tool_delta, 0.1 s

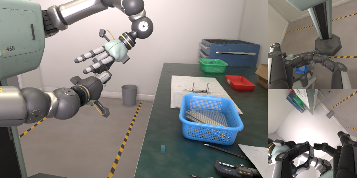R -108 199 648, 25 7 96, -66 75 11, 6, tips 0 -14 129, 23 77 145, 0 9 130, -23 80 145. L -145 161 665, -75 65 -14, 19 41 89, 0, tips 0 10 129, 23 -92 138, 0 -4 130, -23 -92 138. Camera 387, 0 32 95, 100 -1 0

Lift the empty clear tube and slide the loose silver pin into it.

R500500500500500500494t500517489i500500500m500474479r500500500 L498500500500500500500t500498499i500500500m500504498r500500500
